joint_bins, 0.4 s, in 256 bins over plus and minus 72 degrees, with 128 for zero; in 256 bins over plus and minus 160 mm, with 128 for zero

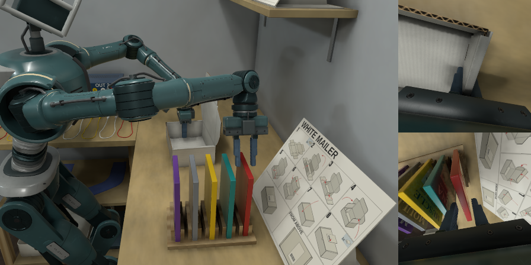R joints 109 36 -112 65 -89 97 -59, 574 -350 211, -3 -33 -94, 100 -10 1, 30. L joints 98 37 -123 88 98 -62 47, 501 219 19, 0 0 -100, 1 100 0, 9. Torso joints 385. Base. Camera 294 -1061 664, 19 88 -44, 98 -20 2

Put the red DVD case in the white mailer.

125 130 127 129 127 125 129 70 128 128 128 128 128 128 128 15 128 128 128 128
